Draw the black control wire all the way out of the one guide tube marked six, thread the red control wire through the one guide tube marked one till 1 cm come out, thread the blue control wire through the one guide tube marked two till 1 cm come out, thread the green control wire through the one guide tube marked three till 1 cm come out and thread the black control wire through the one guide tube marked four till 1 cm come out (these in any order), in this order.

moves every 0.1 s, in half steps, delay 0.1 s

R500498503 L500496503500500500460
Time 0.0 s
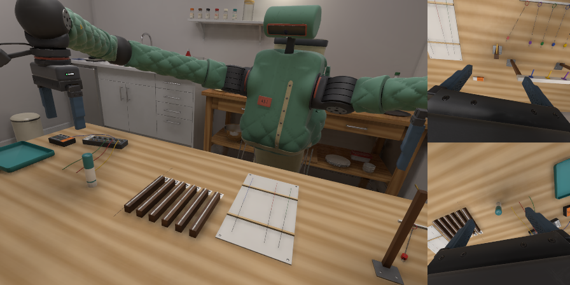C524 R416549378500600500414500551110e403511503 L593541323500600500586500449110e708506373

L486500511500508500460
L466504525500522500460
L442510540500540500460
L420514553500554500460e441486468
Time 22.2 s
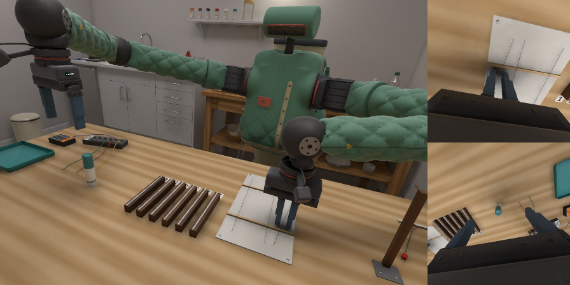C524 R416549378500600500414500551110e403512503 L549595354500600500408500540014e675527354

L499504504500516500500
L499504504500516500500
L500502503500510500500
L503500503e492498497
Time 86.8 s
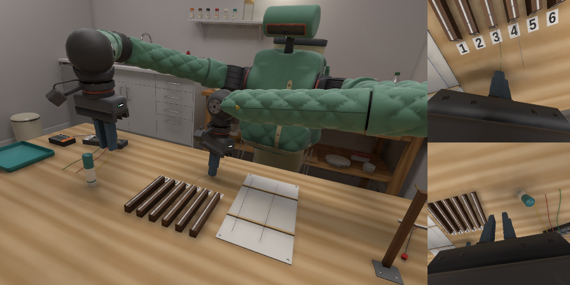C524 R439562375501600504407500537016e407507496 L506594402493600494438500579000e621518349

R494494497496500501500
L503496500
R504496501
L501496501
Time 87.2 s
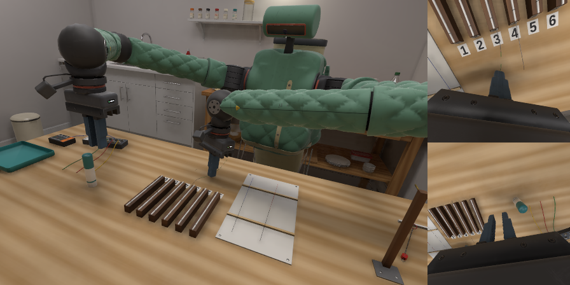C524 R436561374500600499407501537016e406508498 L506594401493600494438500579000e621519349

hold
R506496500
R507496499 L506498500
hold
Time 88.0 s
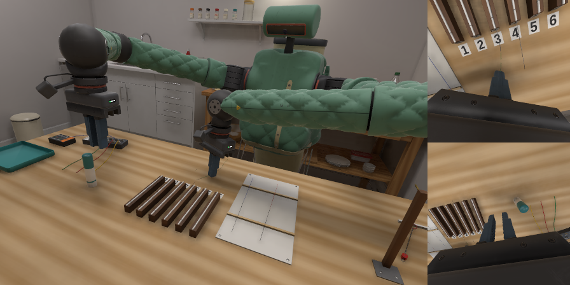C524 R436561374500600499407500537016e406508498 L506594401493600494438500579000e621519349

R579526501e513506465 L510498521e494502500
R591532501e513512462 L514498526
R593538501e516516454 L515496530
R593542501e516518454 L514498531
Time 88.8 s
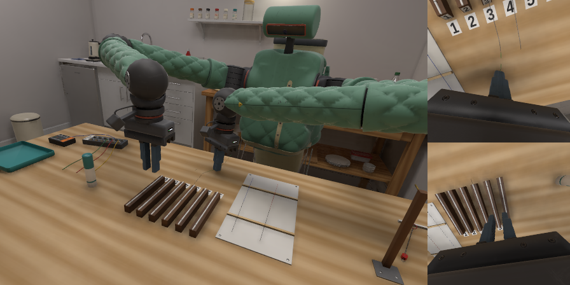C524 R469577374500600499407500537016e411510486 L510594411493600494438500579000e619517349

R576544501 L512498527
R557536501 L510498521
R535522502 L507498513
R521512502e510510479 L504498507
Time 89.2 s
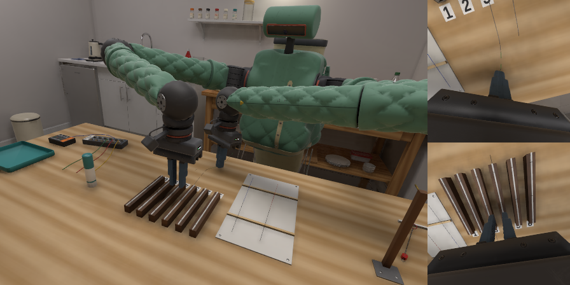C524 R485586374500600500407500537016e414514478 L512594416493600494438500579000e618517350

R510502502e506504489 L503498506
hold
hold
hold
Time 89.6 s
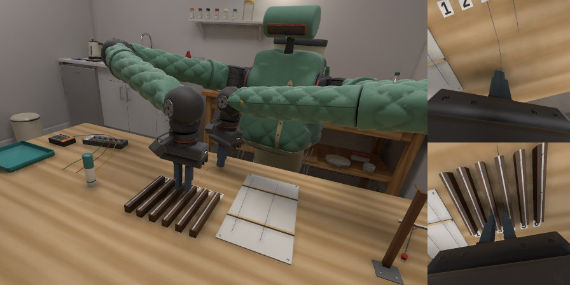C524 R487588374500600499407500537016e415514476 L513594417493600494438500579000e618517350

hold
hold
hold
R500498503
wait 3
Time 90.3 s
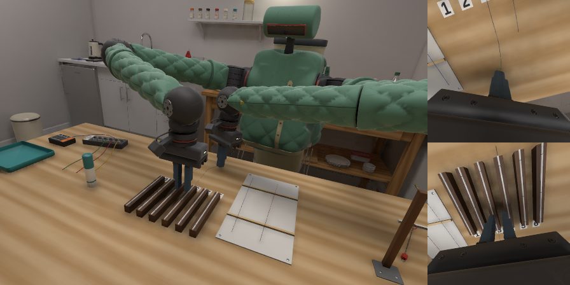C524 R487588374500600499407500537016e415514477 L513594417493600494438500579000e618517350

R476496512 L500502500
R447494523 L497506497500500503500
R423492539 L494506491497500506500
R417492547e464508569 L492502486493500507500
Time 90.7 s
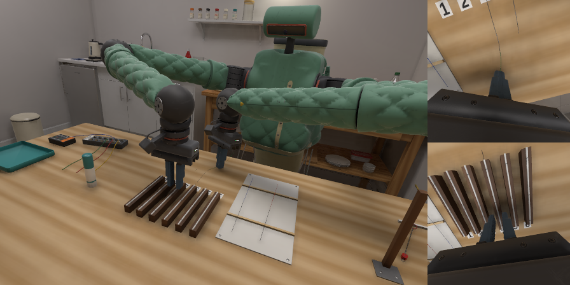C524 R480588377500600499407500537016e412514481 L512595417492600494438500579000e618518349

R419494557e465508573 L492500480494500506500
R424496563e467512575 L490498473
R431502570e467518580 L489498466
R444508574e471516579 L488496462
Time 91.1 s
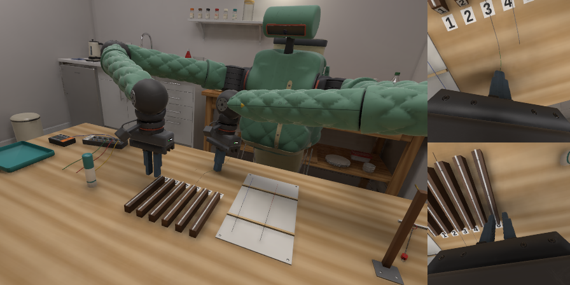C524 R463587389500600499407501537016e404515498 L510595412489599491438500579000e619519349

R465516570 L489496463
R488518556 L489496469
R501518538 L493498476
R504510518 L497498486
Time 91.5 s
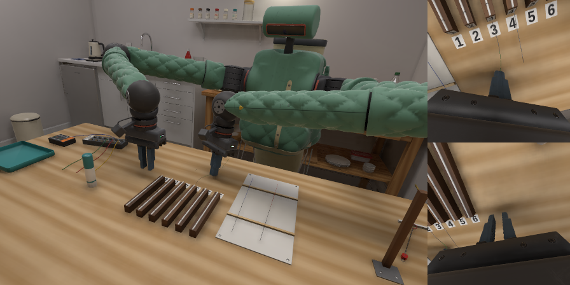C524 R456591403500600499407501537016e399518514 L507595405489599491438500579000e621519349

R504502507 L499496493
Le493500501
hold
hold
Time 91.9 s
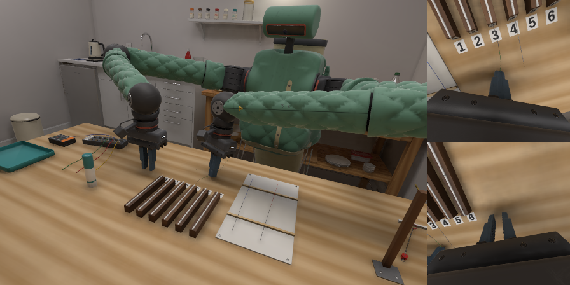C524 R456592404500600499407501537016e399519516 L506595403489599491438500579000e622519349

hold
hold
R504496499
R506496497 L504498499
hold
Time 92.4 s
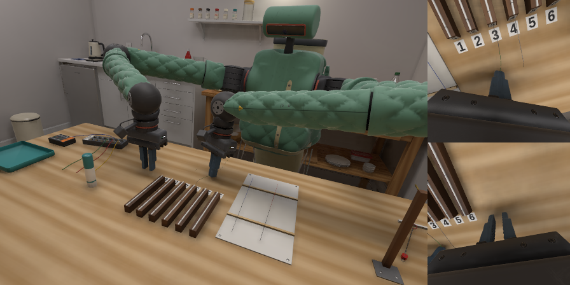C524 R457592404500600499407501537016e399519515 L507595403489599491438500579000e622518349

hold
hold
R504498499497500494500 L500498494
R506498494496500487500 L499500484
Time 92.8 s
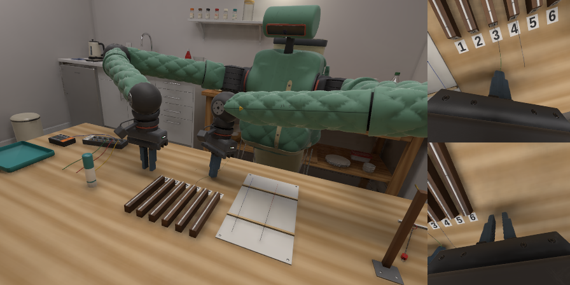C524 R457592404501600499407501537016e399519515 L507595403489599491438500579000e622519349

R507498493495500483500 L496498479504500496500
R507498490493500482500 L495492480507500490500
R507496490492500483500 L493484484516498482500
R509496492492500483500 L496478490520494475500
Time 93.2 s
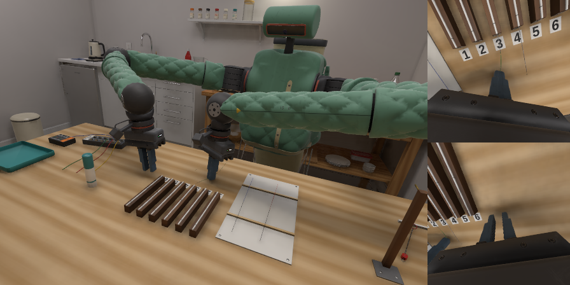C524 R458592402513599495408514537016e398522518 L505595399494600495438500579000e622519349

R509498494495500486500 L494476491523490472500
R506496494496500490500 L493478493523486475500e462508504
R503496497497500494500 L490484493517484480500e469508502
R503496500 L492488491513482487500e475508503
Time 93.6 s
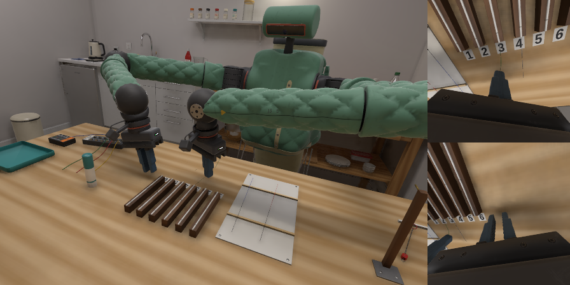C524 R459592400522597491410524536016e397525520 L503591397512599512432500573000e616519350

L493492493507488493500
L497494494503494497500
hold
hold
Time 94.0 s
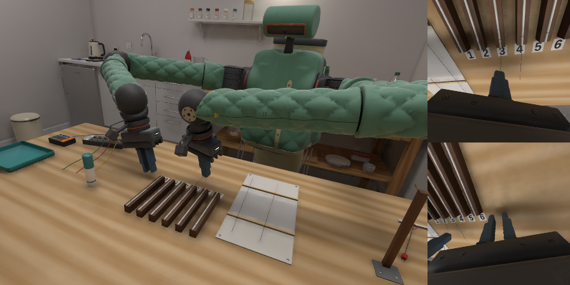C524 R459592400522597491410524536016e397526521 L502590395516597517427500568000e613519350

hold
hold
hold
R503498503 L501496501
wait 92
L503498500499498501500
L499500496496492504500
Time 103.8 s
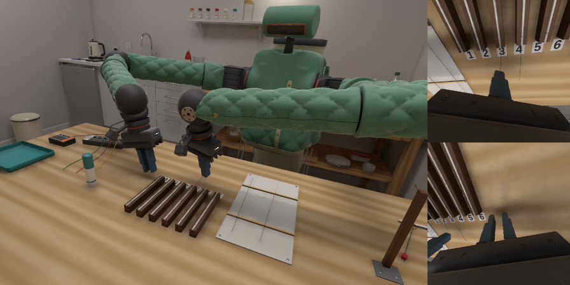C524 R459592401522597491410524536016e397526521 L502590395516597517427500568000e613519350

L493500490493488507500
L489502486490488510500
L489502483489490511500
L493502484489494508500
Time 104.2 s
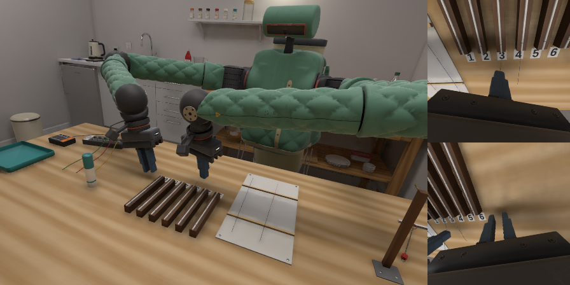C524 R459592401522597491410524536016e397526521 L500590393511598514422500563000e614519350

L496498487491500506500
L500498492496504504500
L501498496499504501510
L503498497500502500507
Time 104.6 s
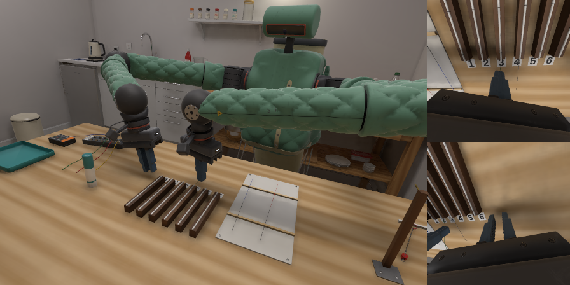C524 R459592401522597491410524536016e397526521 L499591391507599508422500562000e615518350

hold
hold
L501496501499500501514
hold
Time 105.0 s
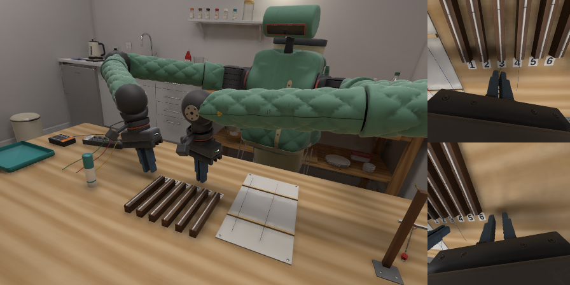C524 R459592401522597491410524536016e397526521 L499591390507599508422500563004e615518350

hold
hold
L506496503
L513494510501504499500
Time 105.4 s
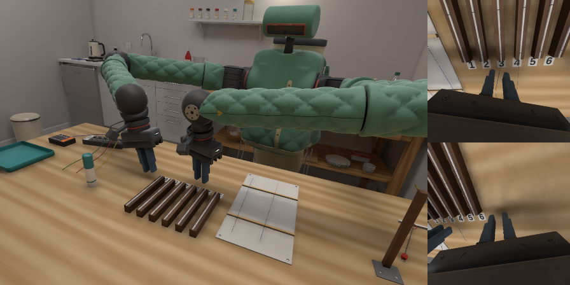C524 R459592401522597491410524536016e397526521 L498591390506600508422500563018e615518350

L521490519503506497500
L522488520504506499500e503500500
L521488519504506499500
L514490514
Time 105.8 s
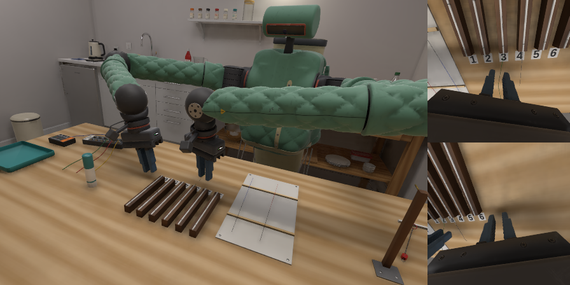C524 R459592401522597491410524536016e397526521 L502590393508599509424500565018e617518350

L507494507501502499500
hold
hold
hold
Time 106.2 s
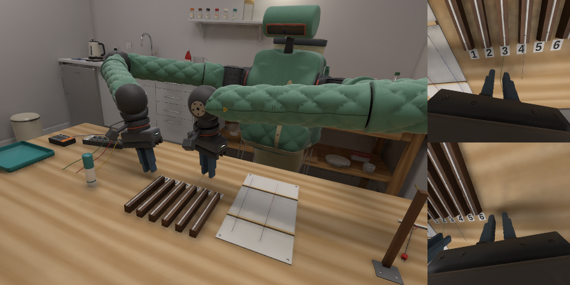C524 R459592401522597491410524536016e397526521 L503589395509599510425500567018e617517350

hold
hold
L501496501
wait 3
L493502493493496504496
L485506481487494510500
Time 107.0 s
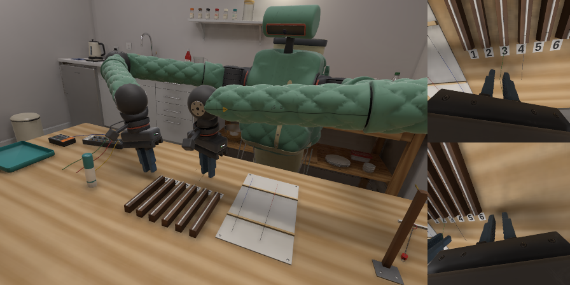C524 R459592401522597491410524536016e397526521 L503589395509599510425500566018e617517350

L482508479486494511500
L485506481489494511500
L490502490491496508500
L497500494496498504500
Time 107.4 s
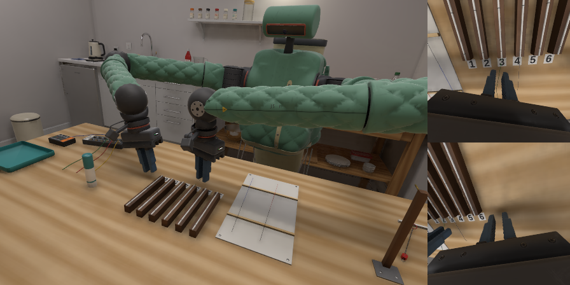C524 R459592401522597491410524536016e397526521 L499591390501600501422500563014e617517350

hold
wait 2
L503498503500500500486
hold
hold
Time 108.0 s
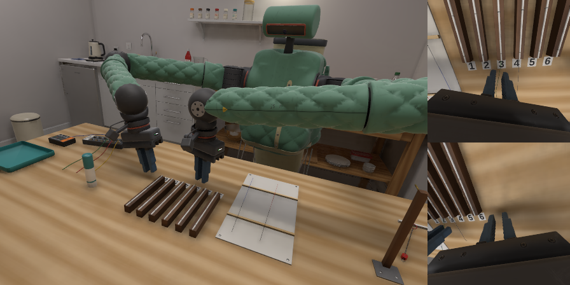C524 R459592401522597491410524536016e397526521 L499591390500600500422500563014e617517350

L503496500
hold
hold
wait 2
R499484499504498499497 L503498506504492504500
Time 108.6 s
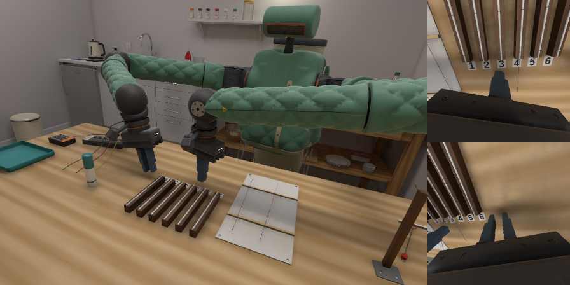C524 R459592401522597491410524536016e397526521 L499591390500600500422500563000e617517350

R496470496509498497500e506488475 L504496513508482509500e511514497
R497456486514498495500e510482459 L507496518510474510500
R504450479518496493500e516480439 L510496521510470510500
R517456469521494493500e519488425 L510496521510470510500
